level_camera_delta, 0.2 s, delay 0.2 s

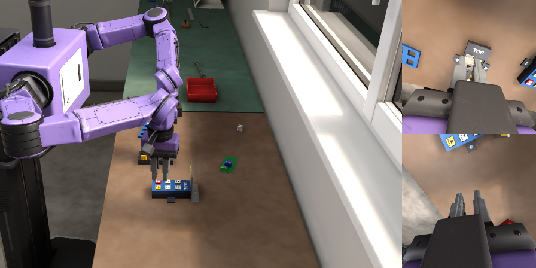R -74 788 1130, 0 100 0, 99 0 -12, 20. L -73 848 1438, 0 100 1, 19 1 -98, 15. Base. Camera 931, 2 50 86, 100 -5 0

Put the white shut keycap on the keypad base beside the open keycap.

R500500500500500500500 L485523464499515500485 B500500500
